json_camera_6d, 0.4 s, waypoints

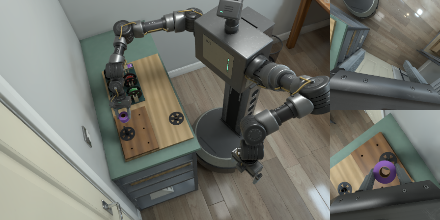R -232 37 1576, 9 83 55, -99 2 13, 55. L 324 246 1149, 12 53 84, 60 64 -48, 110. Base. Camera 1500, -12 -53 -84
{"right": {"position": [-0.232, 0.037, 1.576], "rotation": [-0.098, 0.555, -0.826, -0.991, 0.021, 0.131], "gripper": 0.055}, "left": {"position": [0.324, 0.246, 1.149], "rotation": [0.789, -0.564, 0.243, 0.603, 0.636, -0.482], "gripper": 0.110}, "base": [0.000, 0.000, 0.000]}

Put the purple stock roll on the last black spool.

{"right": {"position": [-0.240, 0.077, 1.578], "rotation": [-0.093, 0.549, -0.831, -0.992, 0.023, 0.126], "gripper": 0.052}, "left": {"position": [0.325, 0.246, 1.148], "rotation": [0.789, -0.565, 0.243, 0.603, 0.636, -0.481], "gripper": 0.110}, "base": [0.000, 0.000, 0.001]}
